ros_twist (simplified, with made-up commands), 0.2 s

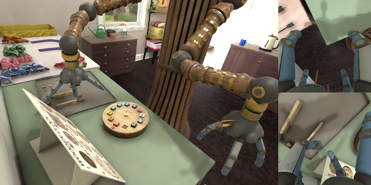R 725 -307 91, 0 1 -100, 46 89 1, 34, tips 0 -27 179, 146 0 158, 0 27 179, -146 0 158. L 629 438 107, 0 0 -100, 0 -100 0, 195, tips 0 110 179, 110 0 179, 0 -110 179, -110 0 179. Base. Camera 1187 284 603, -76 -37 -54, -50 86 10

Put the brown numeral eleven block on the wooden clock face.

right_twist: {linear: {x: 0.103, y: -0.271, z: -0.025}, angular: {x: -0.02, y: -0.01, z: -0.43}}
right_gripper: {position: 0.034}
right_thumb: {thumb_x: 0.000, thumb_y: 0.000, thumb_z: 0.000}
right_index: {index_x: 0.000, index_y: 0.000, index_z: 0.000}
right_middle: {middle_x: 0.000, middle_y: 0.000, middle_z: 0.000}
right_ring: {ring_x: 0.000, ring_y: 0.000, ring_z: 0.000}
left_twist: {linear: {x: 0.000, y: 0.000, z: 0.000}, angular: {x: 0.00, y: 0.00, z: 0.00}}
left_gripper: {position: 0.195}
left_thumb: {thumb_x: 0.000, thumb_y: 0.000, thumb_z: 0.000}
left_index: {index_x: 0.000, index_y: 0.000, index_z: 0.000}
left_middle: {middle_x: 0.000, middle_y: 0.000, middle_z: 0.000}
left_ring: {ring_x: 0.000, ring_y: 0.000, ring_z: 0.000}
cmd_vel: {linear: {x: 0.000, y: 0.000}, angular: {z: 0.00}}
